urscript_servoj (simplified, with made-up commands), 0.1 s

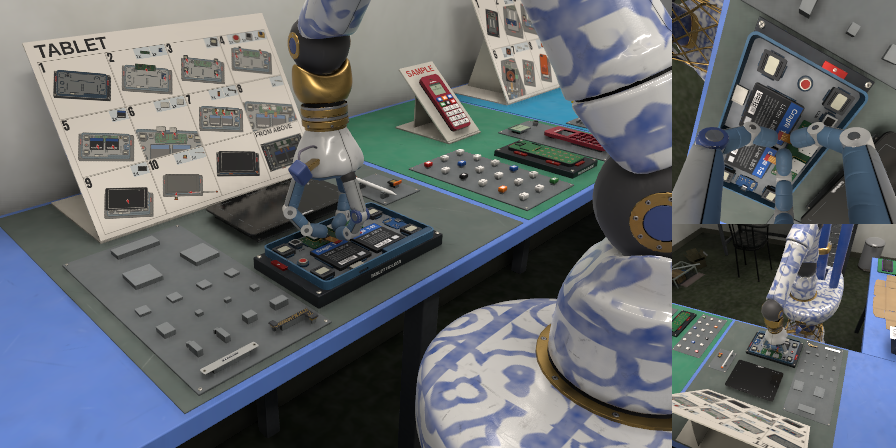R joints -17 28 -23 112 15 49 -10, 457 -4 33, -11 2 -99, 99 -6 -11, 16, tips 0 -16 133, 14 8 132, -13 8 132. Torso joints 413. Base. Camera -84 497 419, 65 -61 -45, -68 -73 -1
servoj([-0.3033, 0.4961, -0.3946, 1.9559, 0.2592, 0.8529, -0.1823])
rq_move(226)
set_thumb([0.000, -0.016, 0.133])
set_index([0.014, 0.008, 0.132])
set_middle([-0.013, 0.008, 0.132])
set_torso([0.413])
set_base([0.000, 0.000, 0.0000])

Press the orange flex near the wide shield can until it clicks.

servoj([-0.3110, 0.4700, -0.4016, 1.9598, 0.2513, 0.8513, -0.1713])
rq_move(214)
set_thumb([0.000, -0.022, 0.132])
set_index([0.019, 0.011, 0.132])
set_middle([-0.019, 0.011, 0.132])
set_base([0.000, 0.000, -0.0001])
